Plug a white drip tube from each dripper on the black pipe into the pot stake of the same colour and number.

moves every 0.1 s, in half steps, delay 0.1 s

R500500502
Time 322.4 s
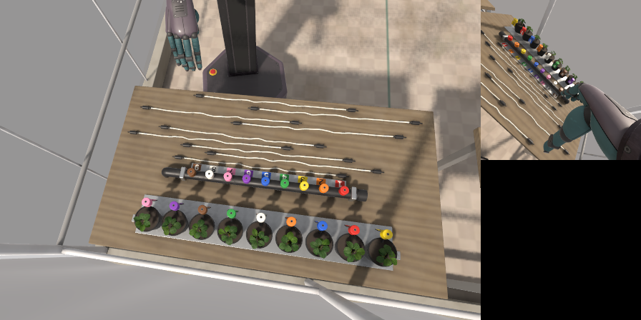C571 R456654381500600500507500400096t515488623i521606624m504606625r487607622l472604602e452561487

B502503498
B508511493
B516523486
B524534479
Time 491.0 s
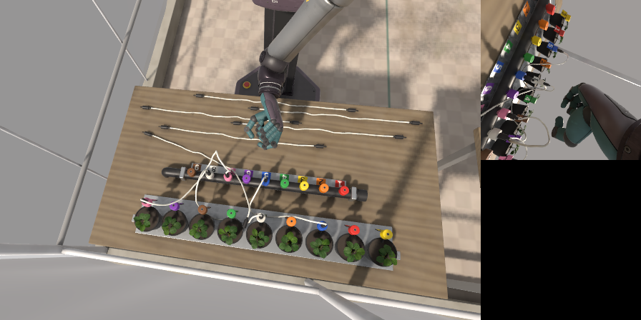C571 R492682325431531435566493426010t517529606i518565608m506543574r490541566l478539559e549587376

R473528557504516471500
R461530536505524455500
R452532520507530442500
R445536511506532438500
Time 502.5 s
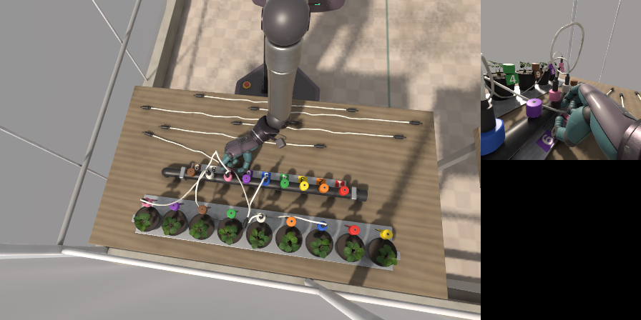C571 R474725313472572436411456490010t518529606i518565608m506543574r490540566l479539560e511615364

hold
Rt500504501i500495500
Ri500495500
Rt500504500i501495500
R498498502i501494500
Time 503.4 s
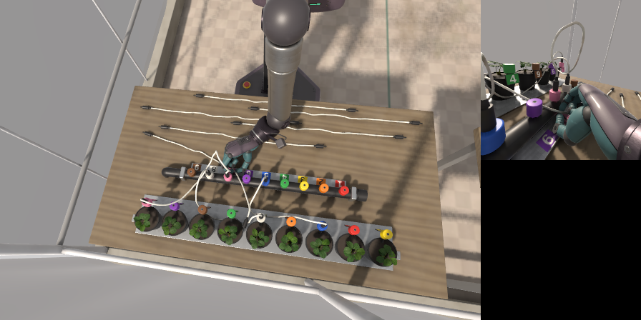C571 R474725313472572436411456490001t517533606i519554608m506543574r490540566l479539560e511615364

Rt500498500i501495499
Ri500496499
Rt500502499i500499499
Rt501506498i501497498m500500499r500500499l500500499
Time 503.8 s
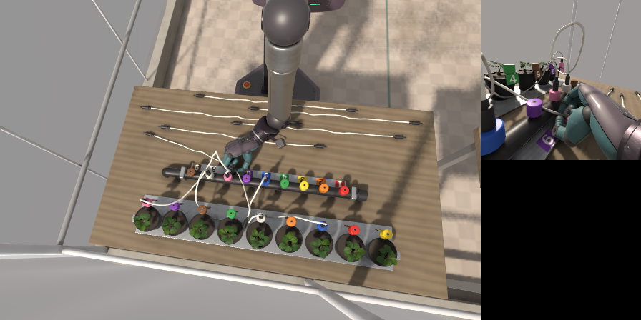C571 R474725313472572436411456490000t517531606i519549607m506543574r490540566l479539560e511615364

Rt501510497i501494496m500500497r500500497l500500497
Rt501510496i502492495l501500497
Rt501510496i501491495m500500497r500500497
Ri500491494m500500497r500500497l501501497
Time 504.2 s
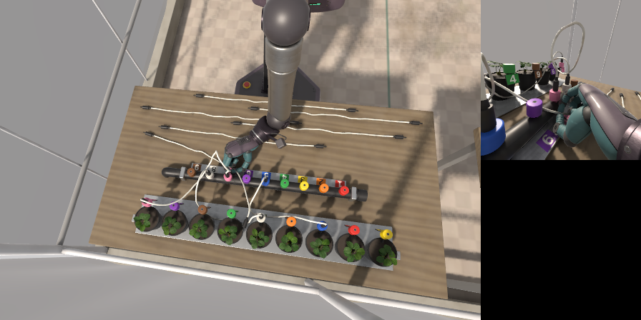C571 R474725313472572436411456490000t518535606i520549607m506543571r490540563l479539557e511615364

Rm500500497
Ri502491494m500500497r500500497l500500498
Rm500500497r500500497l500500498
Rm500500497l500500498
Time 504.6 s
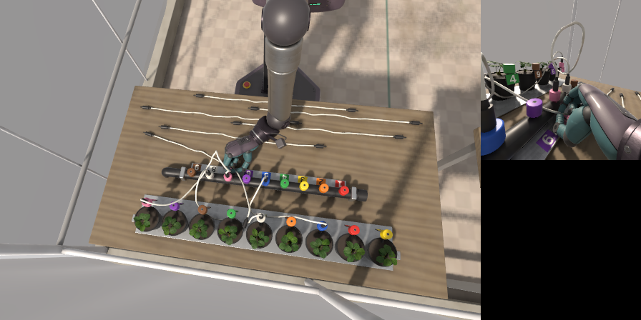C571 R474725313472572436411456490000t518535606i520549607m507543567r491540560l479540554e511615364

R499496504m500500497r499501498
R500492510l500501499
R499484518m500501498r500501499l500501499
R500480526r500501499l500501499
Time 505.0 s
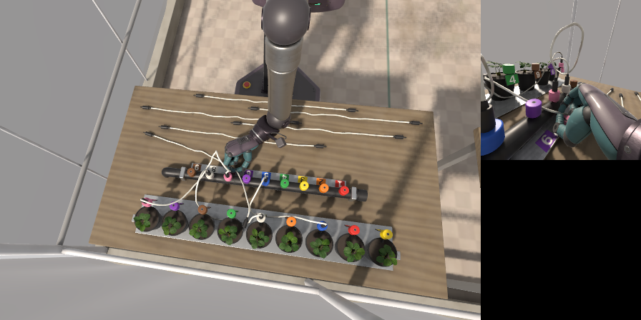C571 R474724314472572436411456490000t518535606i520549607m507544564r490541558l479541552e511614364

R499476533m500501499r500501499l500501499
R500474536m500501499
R500472540r500501499
R501474544
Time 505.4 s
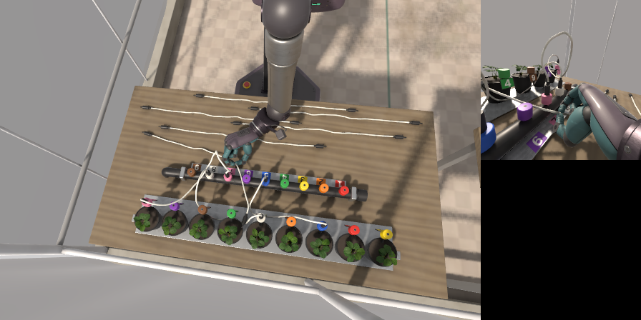C571 R474720320472572436411456490000t518535606i520549607m507545563r490542557l478542551e511609365

R503478546r499501499
R503482546r499501499
R506486548
R507488547
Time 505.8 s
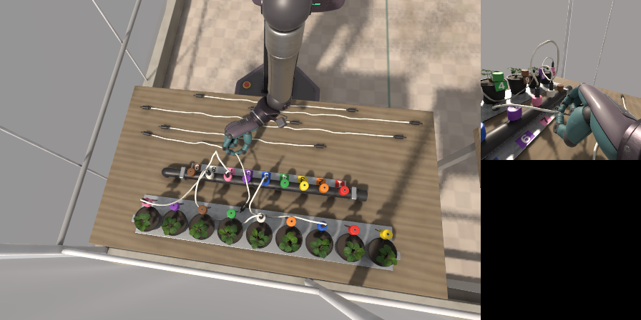C571 R475716328472572436410456490000t518535606i520549607m507545563r490543556l478542551e511606365

R508490549
R508492549
R508492549
R510494549
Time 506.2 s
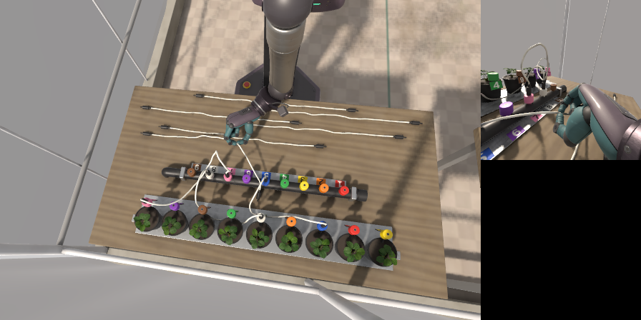C571 R476715336472572436411456490000t518535606i520549607m507545563r490543556l478542551e511605365

R510494549
R508498551
R506500552
R504504552
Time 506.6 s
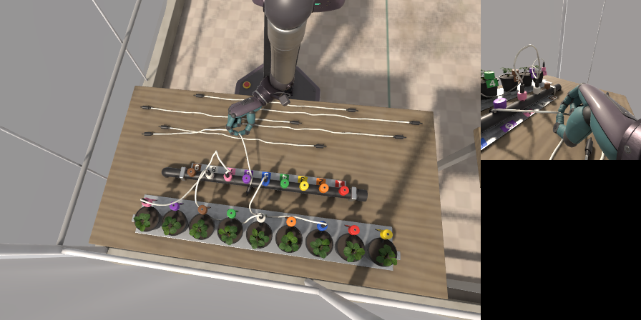C571 R478714345472572436411456490000t518535606i520549607m507545563r490543556l478542551e512606365

R504506550
R502510548t500510495
R499514555t500511495i502491493
R495516561i502491493
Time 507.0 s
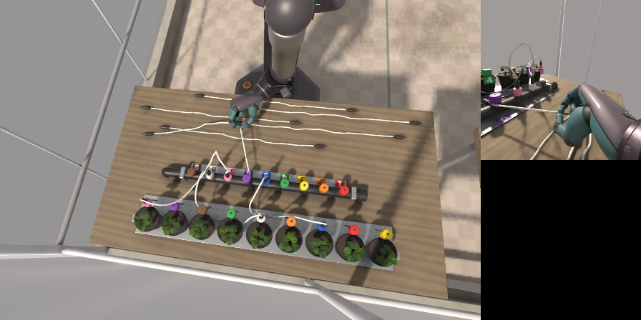C571 R479716350472571436411456490000t519535607i520548607m507545562r490543556l478542551e512610364

R494518564t499511494
R494520564t499513492
R498520551
R499524543t500510495
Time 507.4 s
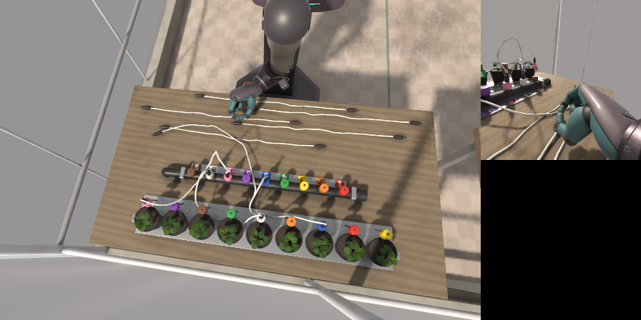C571 R478719361472572436411456490000t519537606i520547607m507545562r490543556l478542551e511617363

R499520535
Ri501495495
hold
R499500504
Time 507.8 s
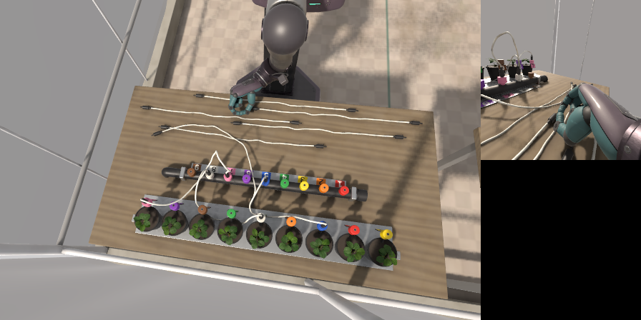C571 R478722365472572436411456490000t518538606i520548607m507545562r490543556l478542551e511622363

Rt500506497i500496497m500500499r500501499l500501499
Rt499500499i499501500
Ri500501500m500500502r500500501l500500501
Rm500499504r500499503l501498503
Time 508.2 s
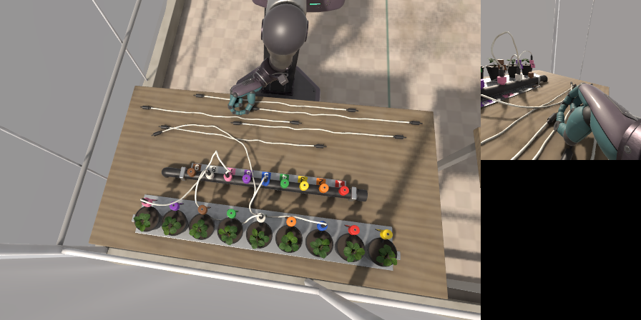C571 R478722365472572436411456490000t518538606i519550607m507545562r490543555l478542550e511622363

Rm500499504r500499504l501498503
R500498500t500503499i500498499m500499503r500498502
R500486500t500502499i500500499m500500502r500500502l500500502
R500468500t500497501i499507501m500498504r500500502l500500502
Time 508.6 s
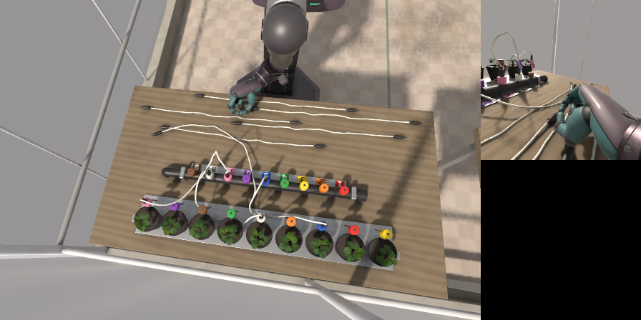C571 R478722365472572436411456490000t518538606i519550607m507544567r490541559l478540554e511622363

R502450488502500498500t500493501i498513501m500498505r500497504l501498503
R507440467503500495500t500491502i498513501r500499506l501498504
R516452433509500491500t500494501
R521474404514502486500t500497500m499502503r500501503
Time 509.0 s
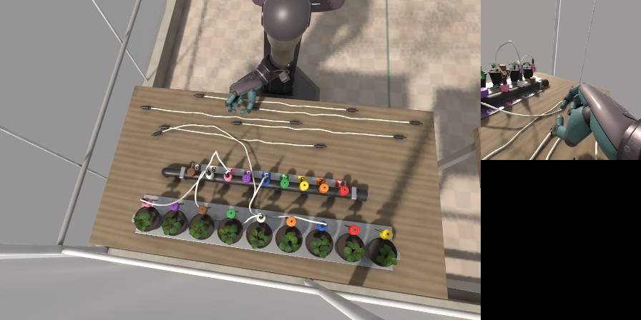C571 R479713360474574438409459490008t518530607i518564608m507542571r490540565l479539558e511608365

R526494384516502483500l500500501
R527504376517502481500
R529506374518500483500m500500501l500501501
R527506376516500483500i500499500
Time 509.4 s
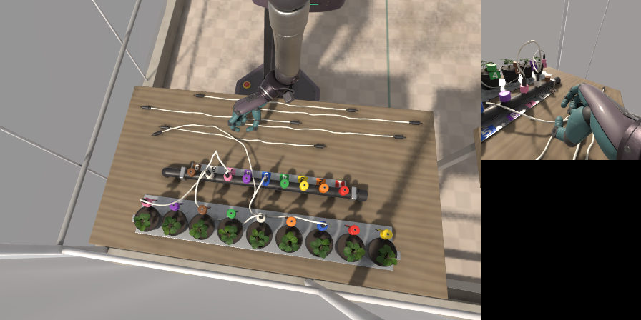C571 R484713339481582446406469487010t518529607i517565608m506543574r490540566l478539559e511595369

R525506387514500486500
R523506401512500486500
R516504425509500491500
R512502446507500493500
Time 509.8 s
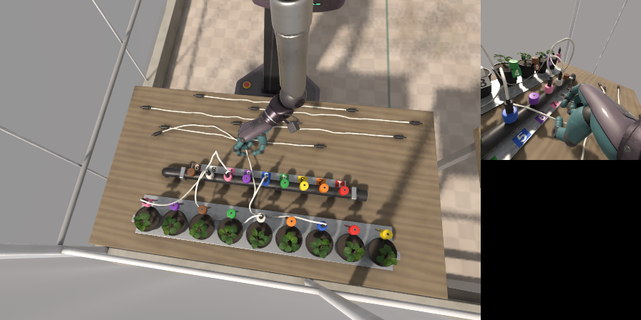C571 R489715321487587453404478485010t518529607i517565608m506543574r490540566l478539560e512592370

R507500470503500495500
hold
R500498498
hold
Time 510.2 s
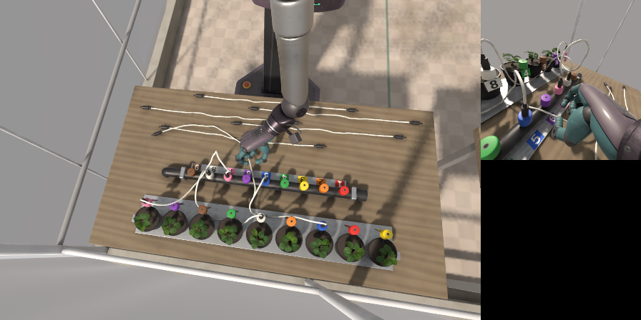C571 R490715317489588454403480485010t518529607i518565608m506543574r490540566l478539560e512592370

hold
R498500502
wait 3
R499506496
R498514490
R499520484
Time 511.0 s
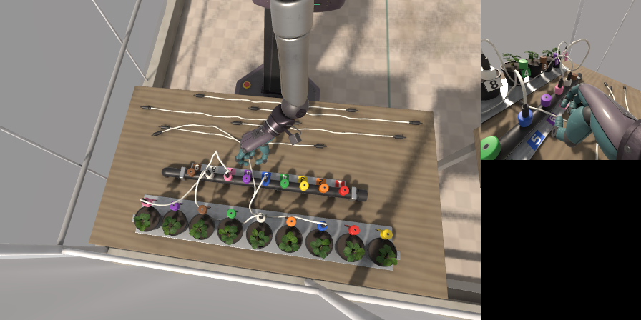C571 R490716316489588454403480485010t518529607i518565608m506543574r490540566l478539560e512594369

R499522482
R499522482
R499522482
R498520484
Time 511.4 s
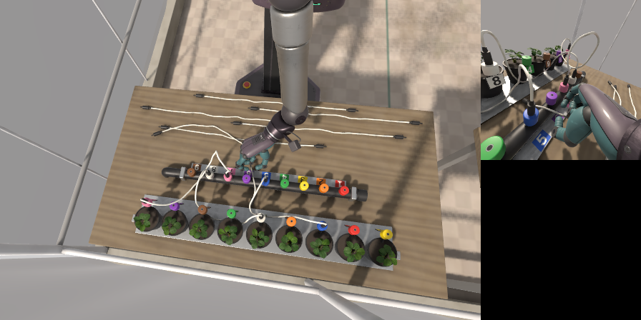C571 R490720313489588454403480485010t518529607i518565608m506543574r490540566l478539560e512598367

R498518488
R499510492
hold
hold
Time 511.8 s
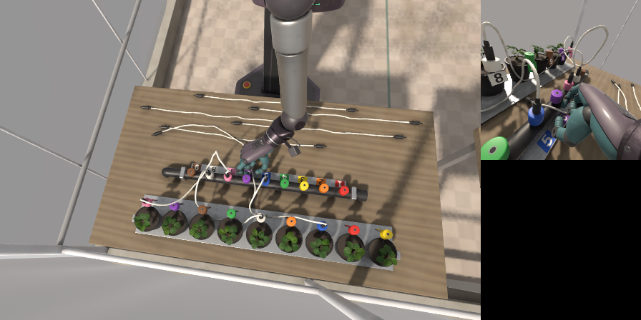C571 R490723311489588454403480485010t518529607i517565608m506543574r490540566l478539560e512601366

hold
Rt500505500i501495500
hold
Ri501495500
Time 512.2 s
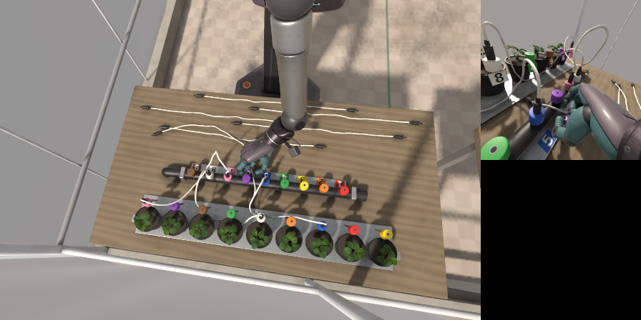C571 R490723311489588454403480485004t518533607i518561608m506543574r490540566l478539560e512601366

Rt500502500i500495500
Ri500495500
Rt500497500i500495500
Ri501495500
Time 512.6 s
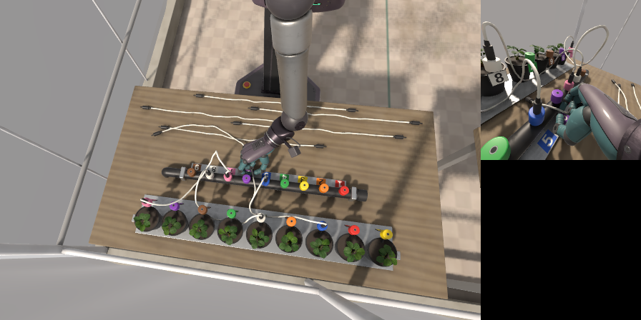C571 R490723311489588454403480485001t518534607i519556608m506543574r490540566l478539560e512601366

Ri501495500
Ri501495499
Ri501495499
Rt500502499i500498499
